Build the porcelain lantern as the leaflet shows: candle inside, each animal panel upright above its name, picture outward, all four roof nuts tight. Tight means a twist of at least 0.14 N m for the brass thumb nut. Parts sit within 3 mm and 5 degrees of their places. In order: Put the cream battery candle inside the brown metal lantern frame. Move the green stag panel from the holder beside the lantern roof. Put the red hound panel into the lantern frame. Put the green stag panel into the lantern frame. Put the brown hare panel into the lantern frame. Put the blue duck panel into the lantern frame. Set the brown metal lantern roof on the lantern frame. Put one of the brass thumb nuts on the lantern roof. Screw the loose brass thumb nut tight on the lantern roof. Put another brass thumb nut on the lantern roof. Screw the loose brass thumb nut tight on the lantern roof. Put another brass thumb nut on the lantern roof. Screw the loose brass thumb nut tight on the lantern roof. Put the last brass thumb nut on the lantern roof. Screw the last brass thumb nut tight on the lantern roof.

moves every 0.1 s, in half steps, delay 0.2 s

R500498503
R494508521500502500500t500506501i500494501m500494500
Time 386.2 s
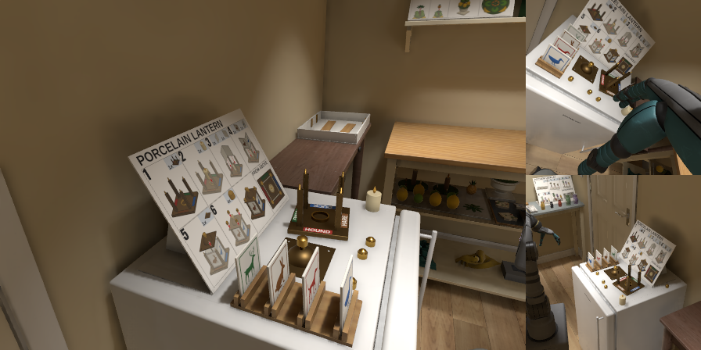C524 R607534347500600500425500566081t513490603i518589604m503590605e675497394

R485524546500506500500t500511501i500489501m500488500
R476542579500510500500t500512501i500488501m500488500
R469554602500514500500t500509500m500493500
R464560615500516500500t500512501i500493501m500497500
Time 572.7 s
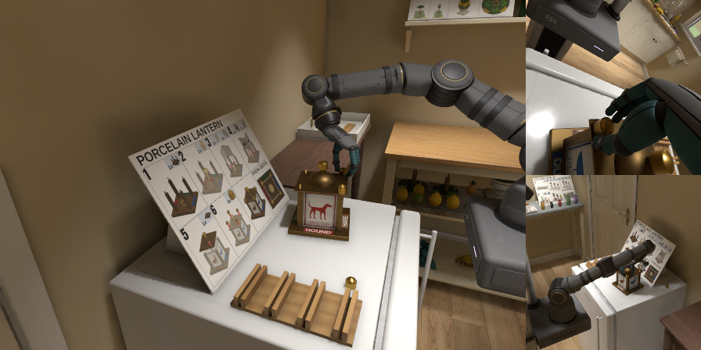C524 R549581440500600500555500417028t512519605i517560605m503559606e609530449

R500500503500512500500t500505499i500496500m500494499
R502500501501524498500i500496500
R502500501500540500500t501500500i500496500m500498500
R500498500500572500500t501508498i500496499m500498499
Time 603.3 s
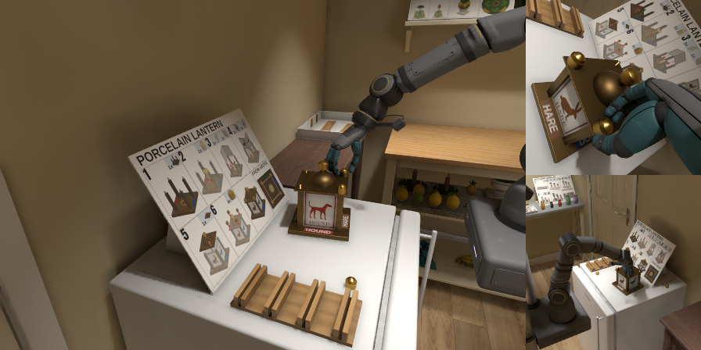C524 R549581440501600500405501470028t513519604i518559605m503560605e634498420

R500500500500496500500
hold
hold
R499500502500502500500t500503500i500496500m500496500
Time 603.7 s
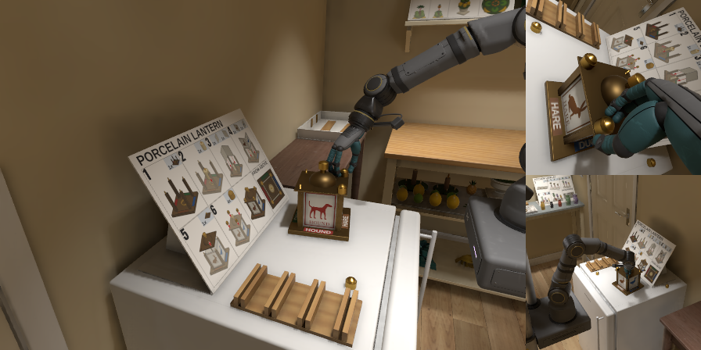C524 R549582440500600500410500456028t513519604i518559605m503560605e633499423

R500500500500504500500t500504500i500495500
R500500500500506500500i500495500m500496500
R502500501500510500500t500503500i500495500m500496500
R502500501500518500500t500503500m500496500
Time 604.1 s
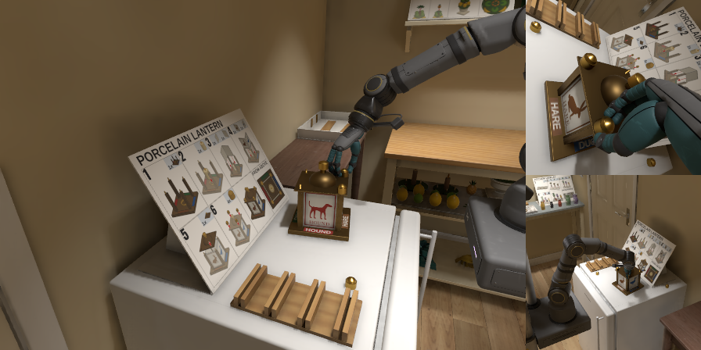C524 R549582440500600500410500457021t513522604i518555605m503556605e633499422

R502500501500528500500i500500499
R500500500500540500500t500499500i500498499m500501500
R500500500500546500500t501514496i499487496m500496498
R500498500500536500500t503526489i499479492m501492496
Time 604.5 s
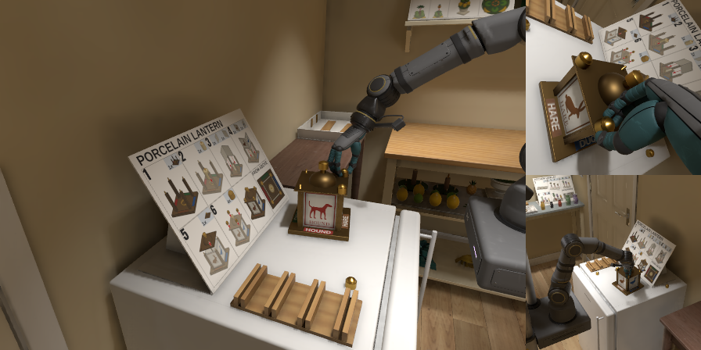C524 R549582440500600500405500470018t513523604i518554605m503553605e635498420

Rt502520493i499485495m501494498
Rt504521492i499485494
Rt505525490i498482493m500494498
Rt505526489i498481492m500493497
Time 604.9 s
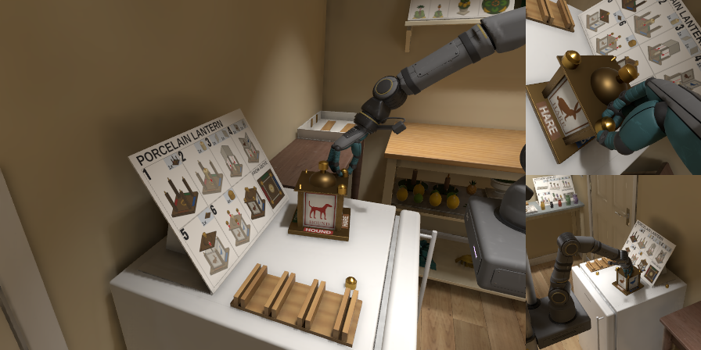C524 R549582440500600500401500486013t511526604i519552605m504551604e636498417

R500498500500504500500i498480492m500491497
R500500503500528500500t506525490i499481493m500492497
R500500503500554500500t506523491i498482493m500493497
R499500502500568500500i494486494
R498498503500550500500t507517495i496489496m500495498
Rt510516495i497489496
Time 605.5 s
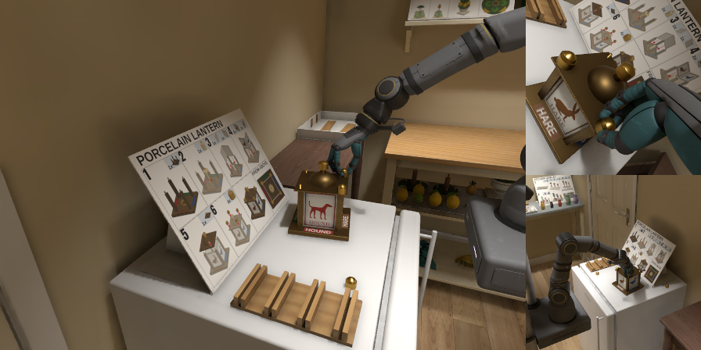C524 R549582440501600500400501503012t509526603i521549605m503552605e638497413

Rt512516495i499490496
Rt512514496i499492497m501495498
R500500503500502500500t511512497m501496499
R502500501t511513496
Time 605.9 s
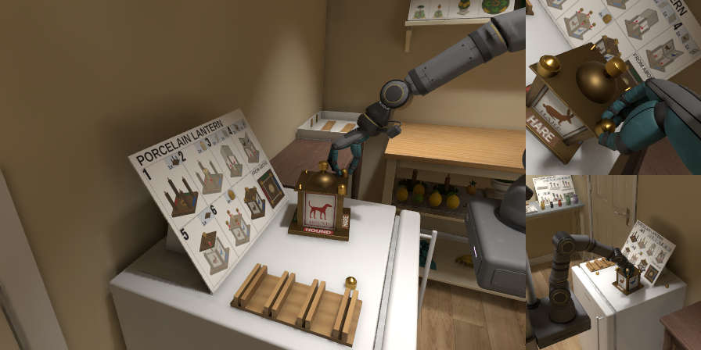C524 R549582440500600500402500520013t508525604i518551605m503551605e638497412

Rt511516495i498490496m500496498
Rt511517495i498489496m500495498
Rt507511497i499492498m500497499
Rt502503500i500498500m500499500
Rt500499500i500501500m500501500
Rt500499500m500501500
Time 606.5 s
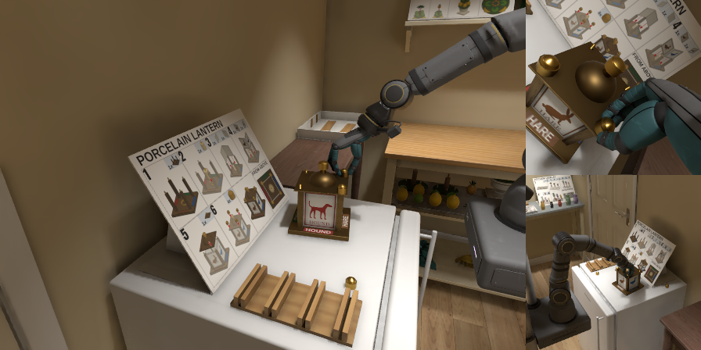C524 R549582440500600500402500520014t510525604i519551606m504552605e638497412

Rt500498500i500502500m500502500
Rt500498500i500502500m500502500
Rt501494500i500508500m500507500
Rt502494500i499509499m500508500
Ri499506499
Rt502498500
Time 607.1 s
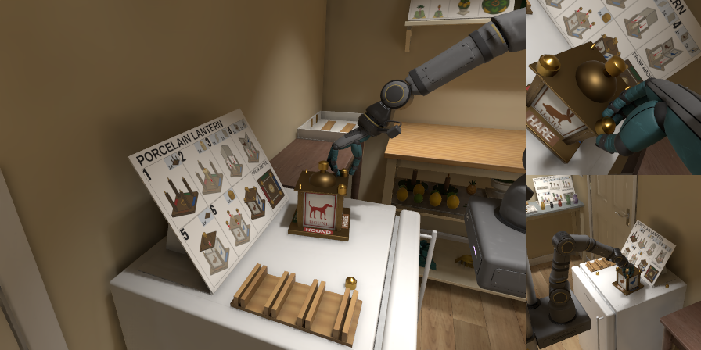C524 R549582440500600500402500520026t510519604i519558606m503558605e638497412

hold
Rt501500500
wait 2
R499492502
R499476502
R497458510
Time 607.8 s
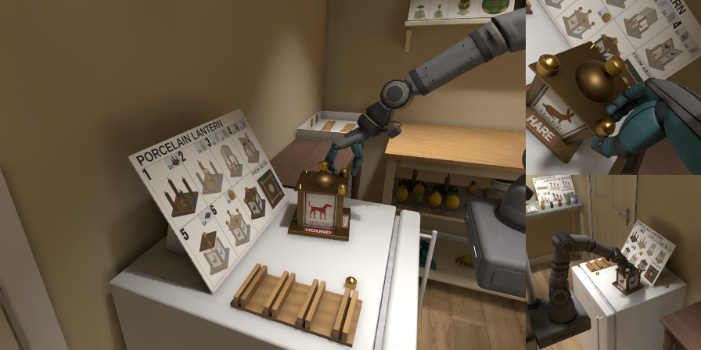C524 R549582440500600500402500520033t512516604i518562605m503562605e638497412

R491454536500498503500
R481466566
R472494594501496506500
R466518609
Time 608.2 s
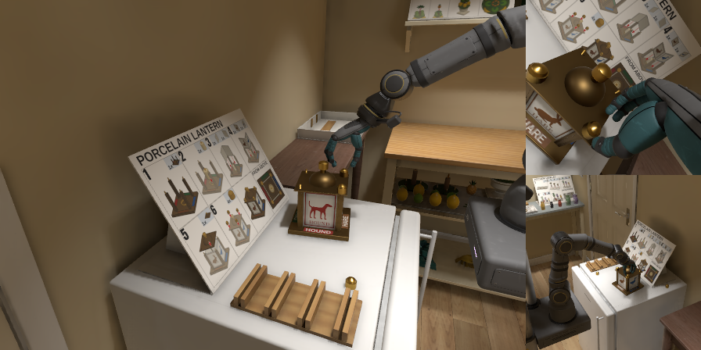C524 R548576443500600500402500520033t512516604i518562605m503562605e640496411

R461538616501496506500
R455546614502496507500e447540595
R441552606502496507500
R428554596502498507500
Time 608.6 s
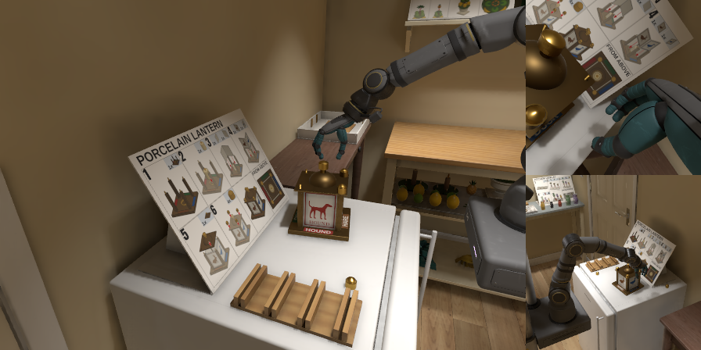C524 R542578460498600500402498518033t512516604i518562605m503562605e632499421

R411556579501496508500
R399556562501496508500
R388554543501496508500
R383552533502498507500
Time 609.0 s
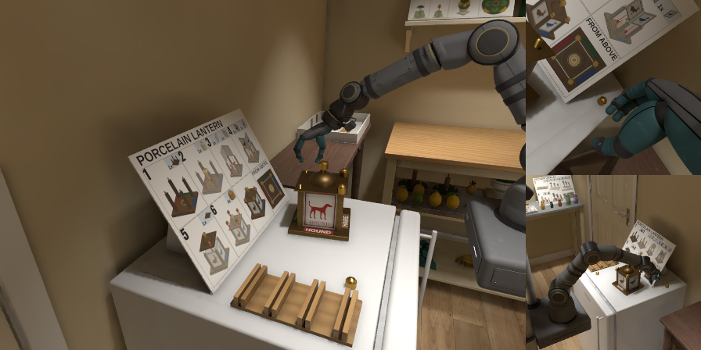C524 R527589477493600501401493515033t512516604i518562605m503562605e619513439

R382552524502498507500
R390550520502498507500
R412548514502498507500
R438538509
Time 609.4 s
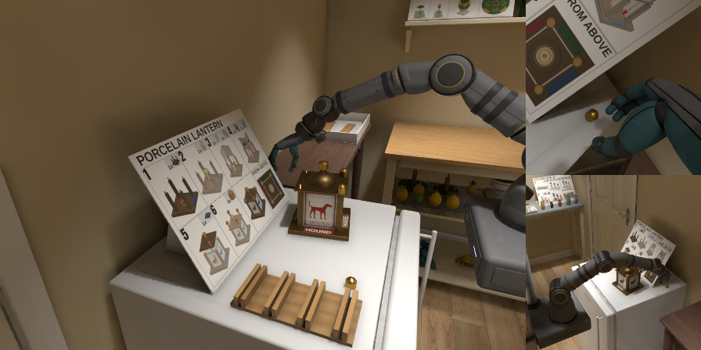C524 R508598482491600501401491513033t512516604i518562605m503562605e604531444

R466524502
hold
R496502502500500503500
hold
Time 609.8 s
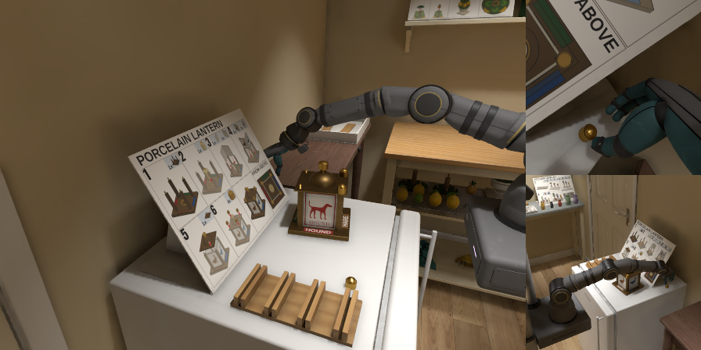C524 R500603483489599501401489513033t512516604i518562605m503562605e598542444

hold
R500498500
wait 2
R501498498
hold
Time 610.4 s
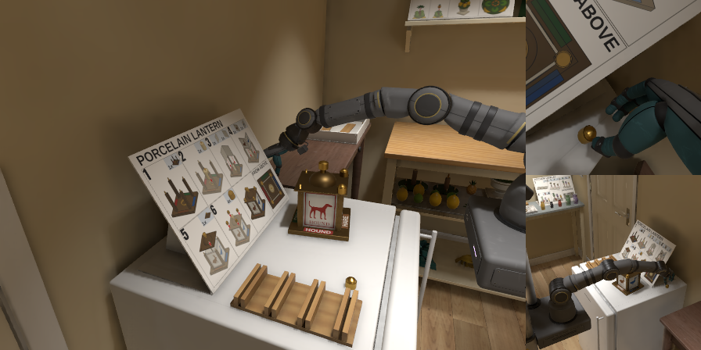C524 R500603483488599502402488513033t512516604i518562605m503562605e598542444

hold
R500498500
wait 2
R501510498t500501500m500499500
R502520497500502500500t501503500i500499500
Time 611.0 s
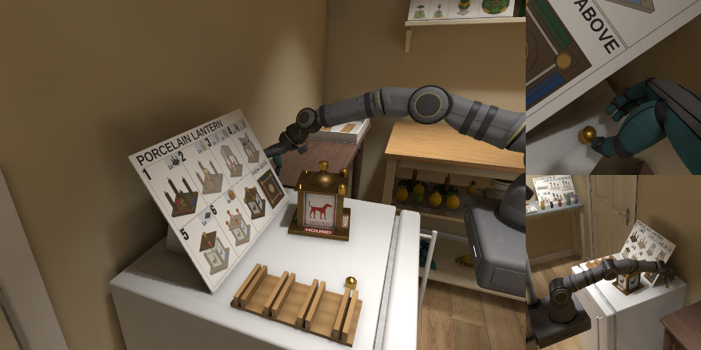C524 R500603483488599502402488513033t512516604i518562605m503562605e598542444

R502532497t501508499i500496500m500497499
R501534498t500502500i500499500m500499500
R500534500500502500500t500498500
R500530500
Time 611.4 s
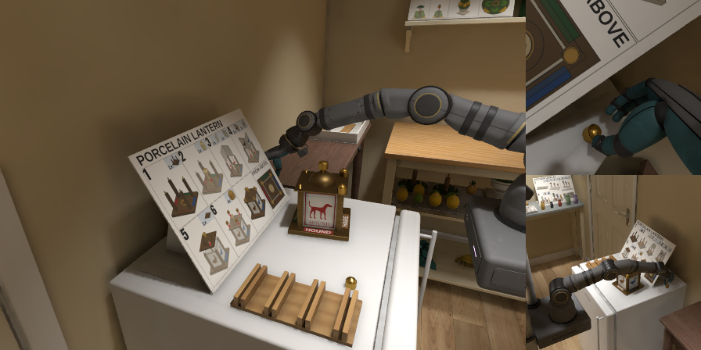C524 R500606482488599502402488513026t513521604i518560605m503560605e598543444

R500520500
hold
R500502500
hold
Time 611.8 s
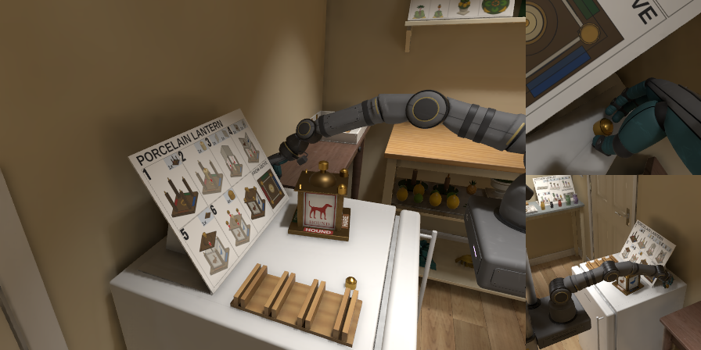C524 R500611482488599502402488514030t513518604i518561605m503561605e597545444

hold
hold
Rt500500501
R502502501
hold
hold
R499504502
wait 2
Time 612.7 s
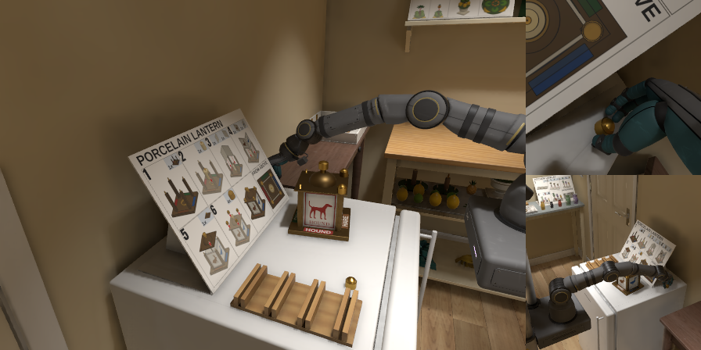C524 R500611482488599502402488514030t513519605i518561605m503561605e597545444

Rt500504500i500498501m500497500
Rt500507500i500496501m500495500
Ri500495500m500495500
Rt500507500i500493500m500495500
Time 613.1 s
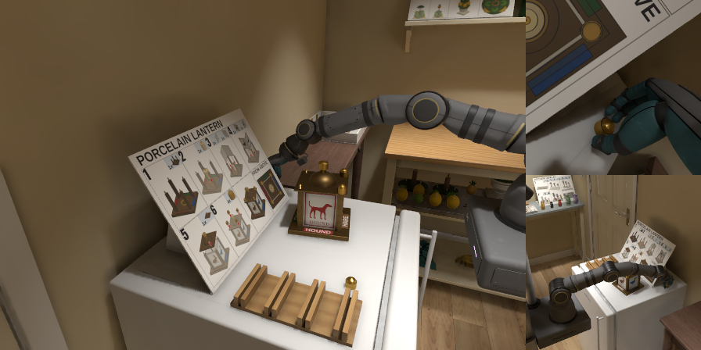C524 R500611482488599502402488514026t513520605i518559606m503558605e597545444

Rt500506500i500493500m500495500
Rt500507500i500494500m500495500
Rt500504499i499497499m500499500
Rt500509497i499495498m500498499
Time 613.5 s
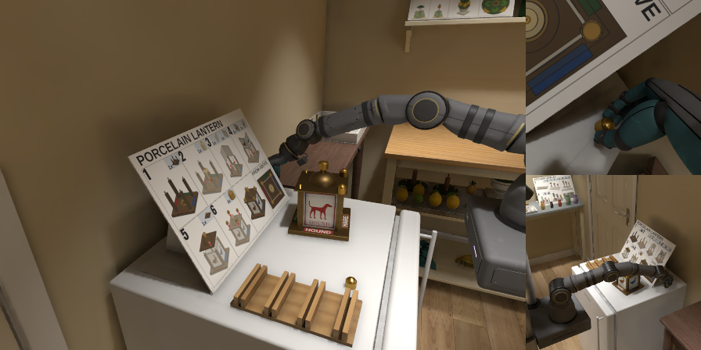C524 R500611482488599502402488514016t513525606i518553606m503553606e597545444

Rt501513495i499493497m500497498
Rt501514495i500492497
R500498500t501513496
R502480501
R507458500500498500500t501512497
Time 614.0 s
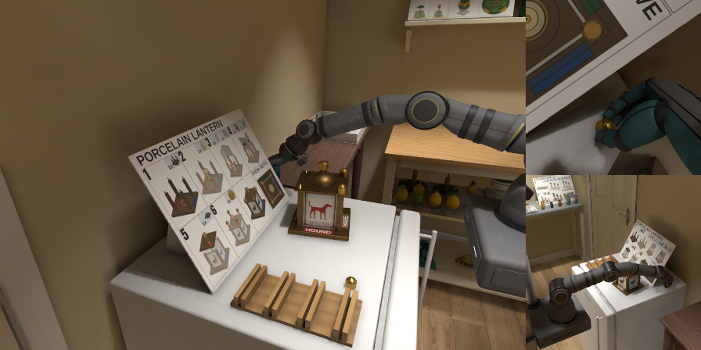C524 R500611482488599502402488514014t513526605i518553605m503553605e597545444

R532438504500486500500t500508498i499495499
R560434503500470500500
R586440505498458499500t501509497i499494498
R596448502500452497500t501510497i500493498
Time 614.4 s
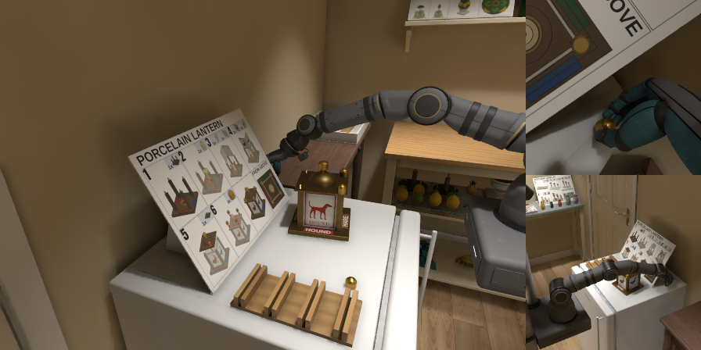C524 R502605483488599502401488511015t513526605i518553606m503554605e601538446

R599454501500450497500t501512497i500492498
R596458499500450497500
R588462493498450499500m500496498
R578462486498450499500t501512496
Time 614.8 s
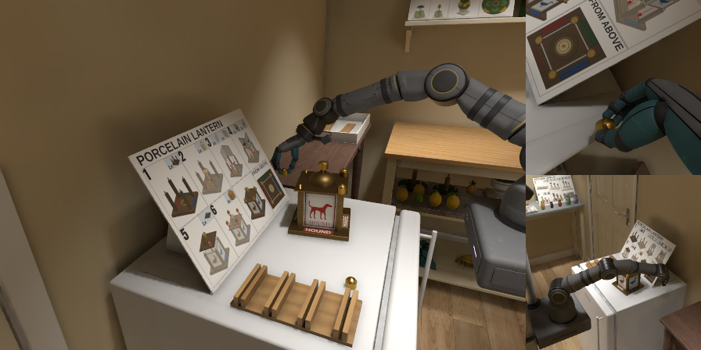C524 R516597483489599499401489488015t513526605i518553606m503553605e611531451

R564462475500450497500
R551462465500450497500
R534462455500450497500
R521464446500450497500
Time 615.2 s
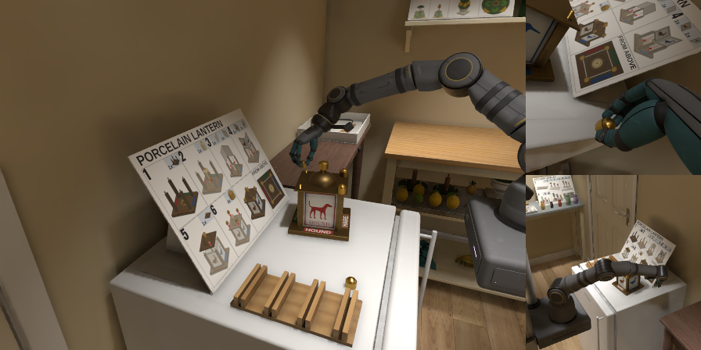C524 R530590480490599496410490457014t513526605i518553606m503553605e620526454

R505464436500450497500
R492464427501450498500
R479464417501450498500
R471464411501450498500
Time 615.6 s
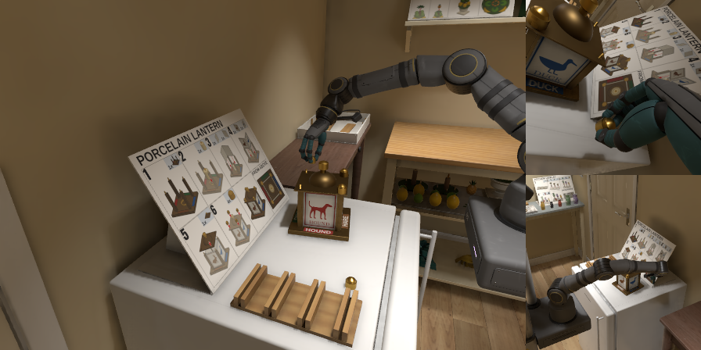C524 R534584471493600494426491433014t513526605i518553606m503553605e619525453

R468466409501452498500t501508498i499494498m501497499
R468470409501454498500
R473480422500460500500
R479492442500468500500
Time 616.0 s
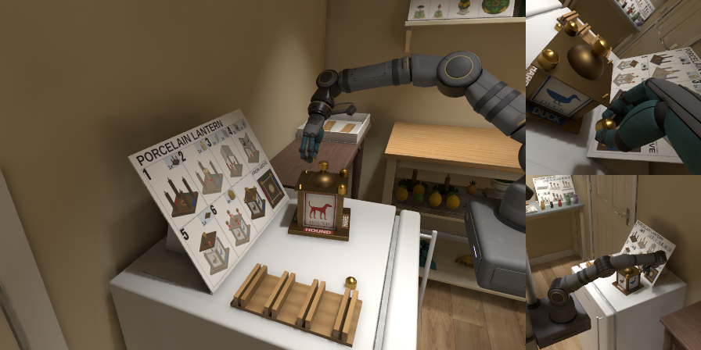C524 R530578456496600493448492415015t513526605i518553606m503553605e612527449

R487500468
R494500485498492499500
hold
hold
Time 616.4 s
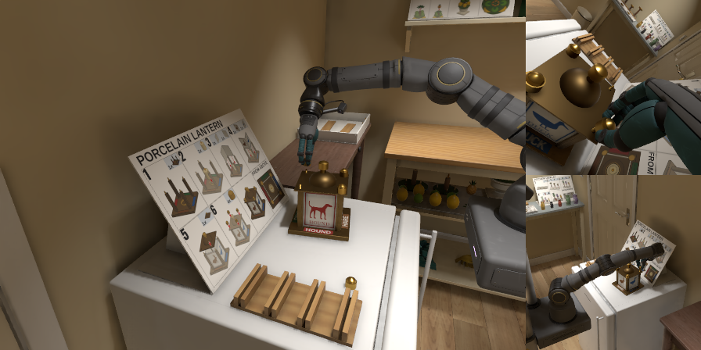C524 R526576447497600493464492407015t513526605i518552606m504553605e606530446

R500500500500500500500
hold
R502504501501500498500
R502508501
R502514501
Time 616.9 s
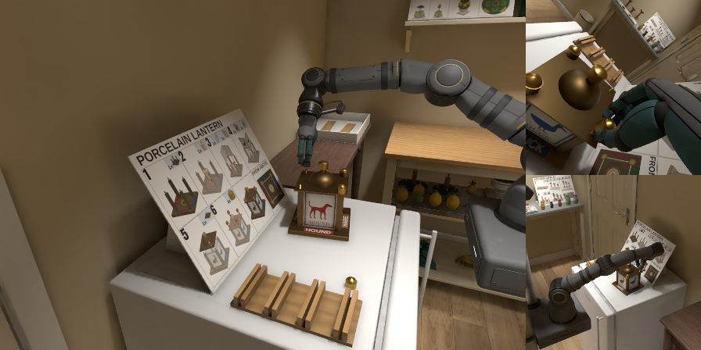C524 R526576446497600493464492407015t513526605i518552606m504553605e606530446

R500514500500500497500
R502514501
R500512500
R502514501
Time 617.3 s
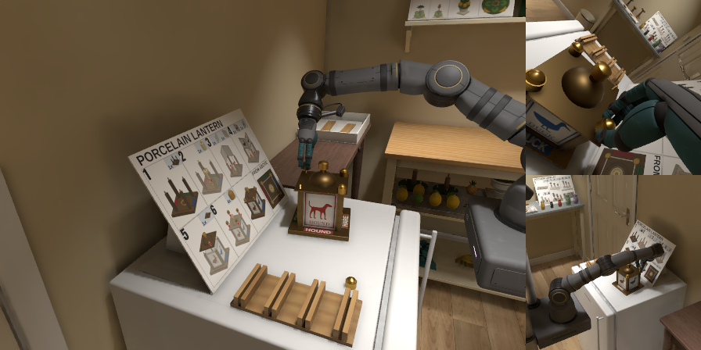C524 R526579446499600493464493407015t513526605i518552606m504553605e606531446

R500512500502502501500
R502508501502514501500
R502502501500528500500
R502500501500540500500
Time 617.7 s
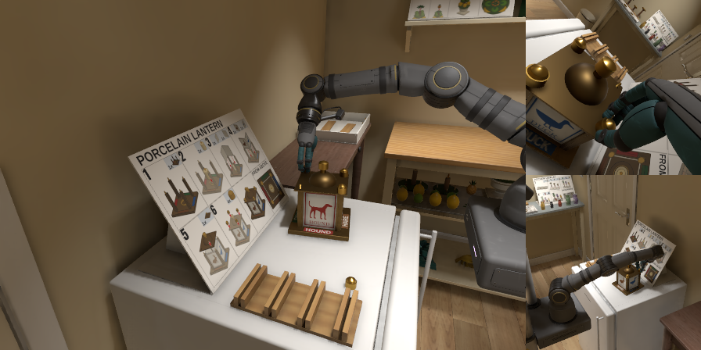C524 R526581447499600493463493407015t513525605i518552605m504553605e606531446

R500500500500542500500t502510497
R500500500500532500500t503512497i499494498
Ri499493498
Rt502509498i499495499
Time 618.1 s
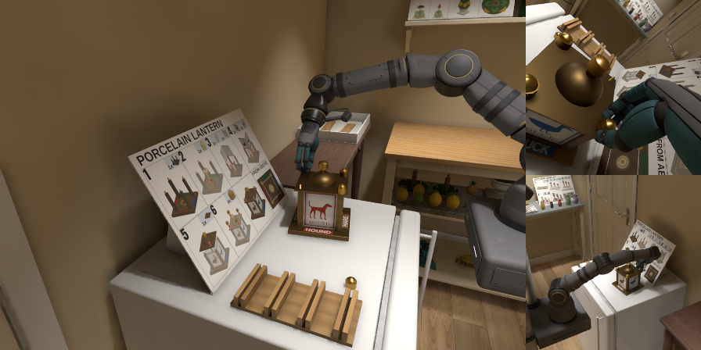C524 R526581446497600494443493418015t512526605i518552605m504553605e612523446

Rt502510497i500495498
Rt502509497
Rt501507498i500496498m500498499
Rt500502500i499499500m500499500
Rt500499500i499501501m500501500
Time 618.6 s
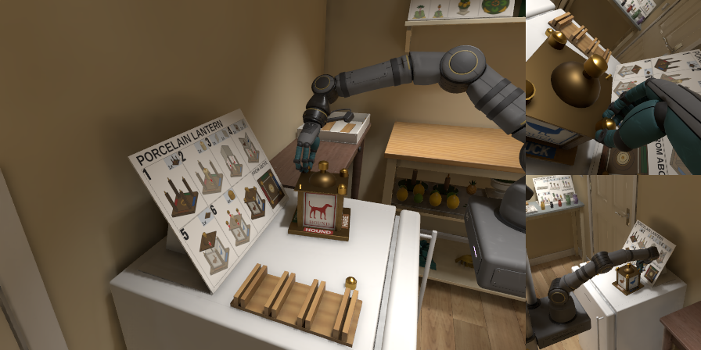C524 R526581446497600494441493420015t513525605i518552605m504553605e613523446

R502500501t500499500i500501500m500502500
Rt500498500i500502500m500502500
Rt500498500i500503500m500503500
Rt500494500i500506500m500505500
hold
Rt500497500
hold
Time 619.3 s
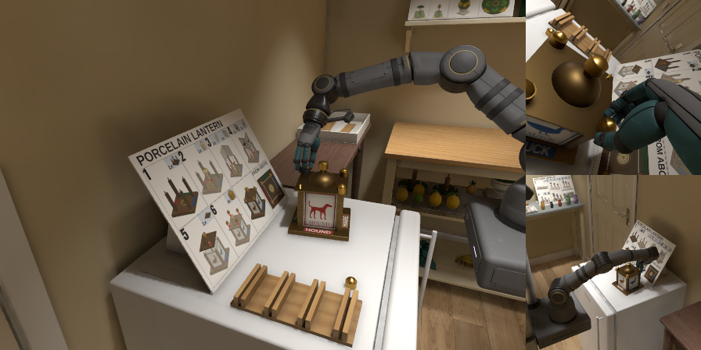C524 R526581446497600494441493420023t512521605i518557606m504558605e613523446

hold
R500498500
hold
R500498500504504498500
R500500500507508498500
R497500500511512496500
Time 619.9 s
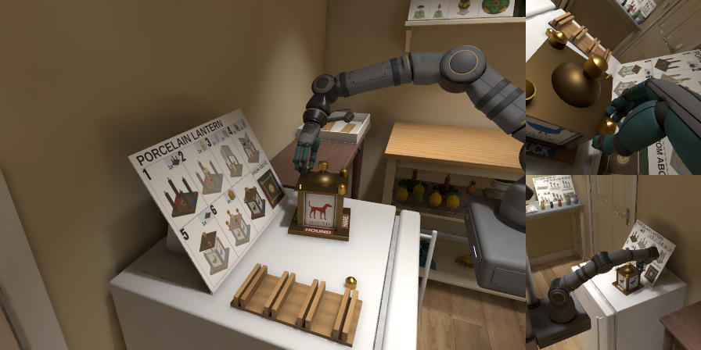C524 R526581446497600494440494420029t512518605i518560606m504560605e613522446

R497500500511514496500
R497500500
hold
hold
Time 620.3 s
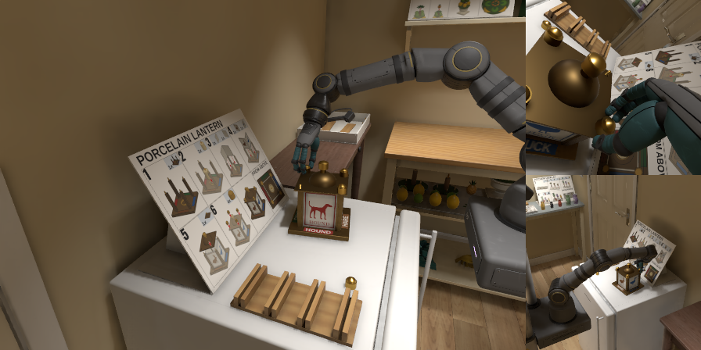C524 R526581447500600499435499424029t512518605i518560606m504560605e613520444

hold
R500498500500502500500t500505500i500497500m500498501
R500498500500504500500t500507500i500494500m500496501
R500498500500508500500t500507500m500495500
R502498501500512500500t500505500i500494500m500494500
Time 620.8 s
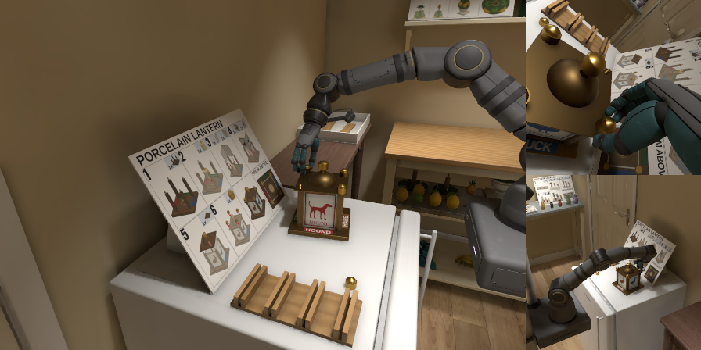C524 R526581446500600500434500425024t512522605i518558606m504559606e614519443

R502498501500524500500t501505498i500497499m500498499
R500498500500540500500t502517494i500490496m500496498
R500500500500572500500t503526489i499484493m500493496
R500498500500602500500t503520492i499487495m500495498
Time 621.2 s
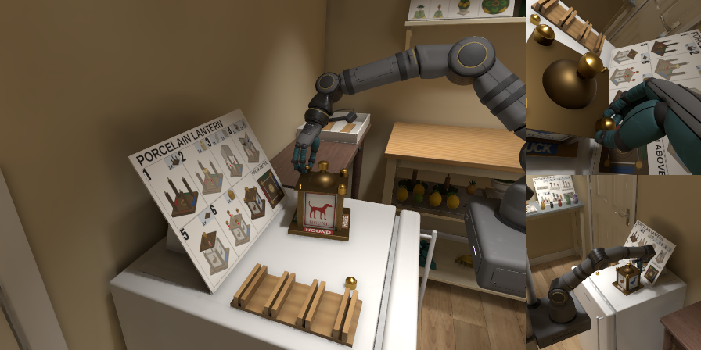C524 R526581447500600500425500434015t512526604i518554605m504554605e616517442

R500500497500624500500t505525489i499483494m500495498
R500500500500632500500t506529486i499481492m500494498
R500500500502628501500t507532483i498478490m500492497
R498498499502620501500t508534481i498476489m501491496
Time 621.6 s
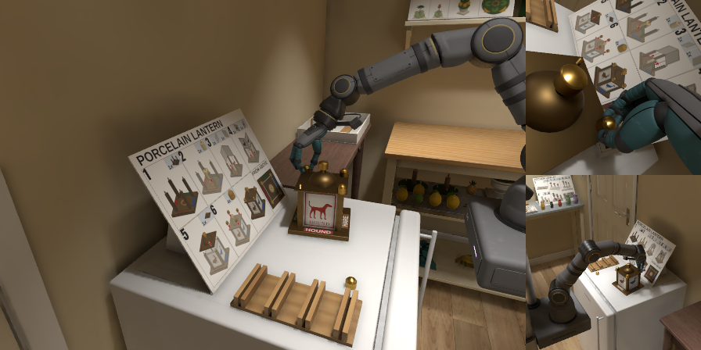C524 R526582446501600500402501482013t510527604i519553605m503552604e620508434

R498498499502616501500t509532482i496477489
R497498498502618501500t511528485i495480491
R497496500502624501500t512525489i497482493m500492497
R498496503503630500500t511523490i499483494m500493497
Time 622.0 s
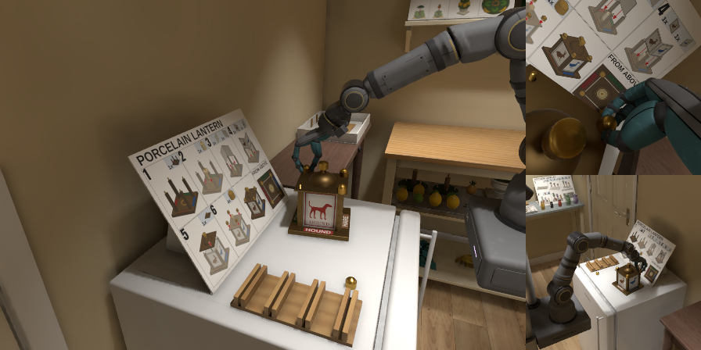C524 R526582446501600499418501557011t508529603i518553605m503553604e617504411

R498496503503634500500t508522491i501484494m500495498
R496496502506636499500t506519492i499485495m501498499
R496496502504636498500t505518493i499487495m501499499
R496496502503636500500t505517493
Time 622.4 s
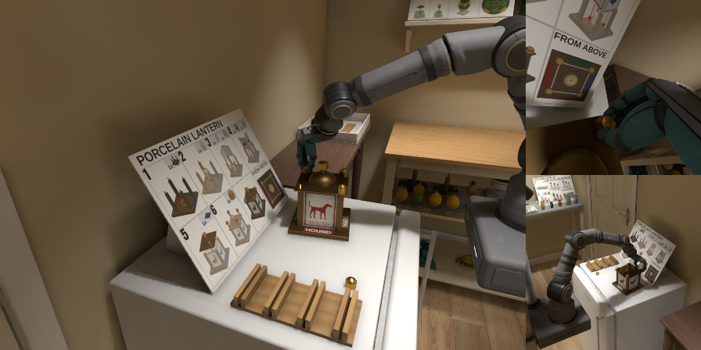C524 R526581446500600499480501598013t512527604i517554605m503551604e606511401

R498498503501626498500t506519493i500486495m500498499
R498498503501606498500t506524490i500483494m500496499
R500498503501576498500t507528487i499481492m500494498
R500498503501544498500
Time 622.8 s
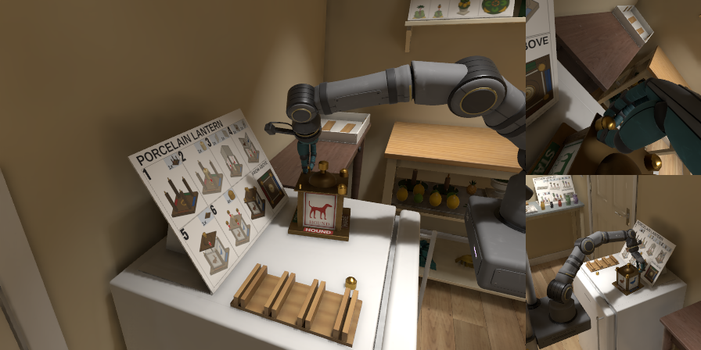C524 R526581446500600500545501589013t512527604i517554605m503552604e594525401

Rt508525488
Rt507525489i502482493m501496498
hold
Rt505524489
